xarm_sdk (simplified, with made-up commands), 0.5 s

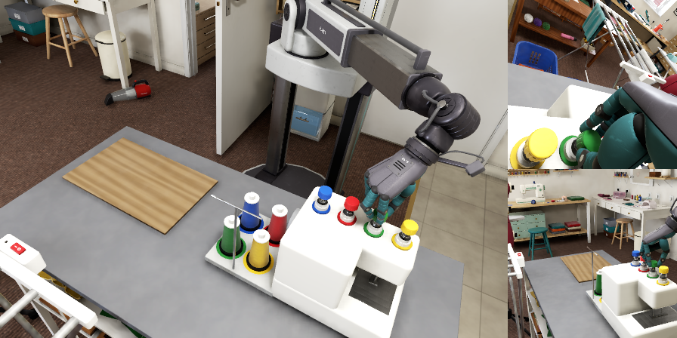R 634 490 273, 1 1 -100, 87 -49 1, 18, tips 14 27 122, 25 57 122, 3 63 123, -8 29 64, -17 31 56. Base. Camera 1201 523 798, -65 -39 -65, -56 82 6
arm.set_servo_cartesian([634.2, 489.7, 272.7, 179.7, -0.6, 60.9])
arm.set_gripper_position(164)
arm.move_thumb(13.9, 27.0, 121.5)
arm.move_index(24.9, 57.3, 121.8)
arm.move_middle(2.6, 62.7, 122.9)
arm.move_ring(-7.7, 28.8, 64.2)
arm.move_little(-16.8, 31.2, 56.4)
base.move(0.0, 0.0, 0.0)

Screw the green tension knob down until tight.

arm.set_servo_cartesian([633.3, 488.1, 273.1, 180.0, -0.4, 60.5])
arm.set_gripper_position(176)
arm.move_thumb(13.5, 26.2, 121.6)
arm.move_index(24.1, 58.2, 122.0)
arm.move_middle(3.5, 63.4, 122.9)
arm.move_ring(-8.7, 28.8, 64.2)
arm.move_little(-17.8, 31.2, 56.4)
base.move(-0.2, 0.1, 0.0)
